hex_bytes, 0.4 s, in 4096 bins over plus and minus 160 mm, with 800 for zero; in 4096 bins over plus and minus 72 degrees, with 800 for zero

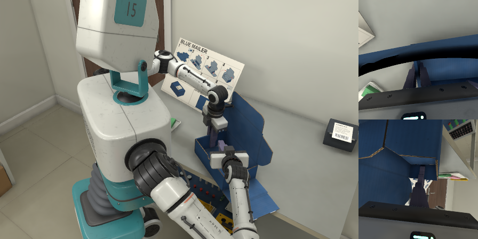R 170 837 927, -6 34 94, -100 -1 -6, 0. L 145 922 1031, -3 100 6, 41 7 -91, 12. Base. Camera 951, 0 61 79, 100 -1 0

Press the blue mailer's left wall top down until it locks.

7A18EC8F189584F82DFFF800800800800800800EF0800800800
